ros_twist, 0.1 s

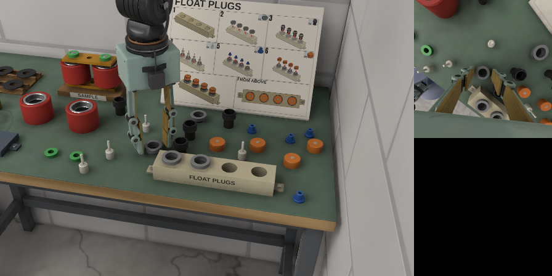R 765 -296 35, 0 0 -100, 58 -82 0, 57. Base. Camera -65 -571 661, 80 14 -58, 18 -98 2

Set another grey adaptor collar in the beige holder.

twist: {linear: {x: 0.000, y: 0.000, z: 0.000}, angular: {x: 0.00, y: 0.00, z: 0.00}}
gripper: {position: 0.035}
cmd_vel: {linear: {x: 0.000, y: 0.000}, angular: {z: 0.00}}
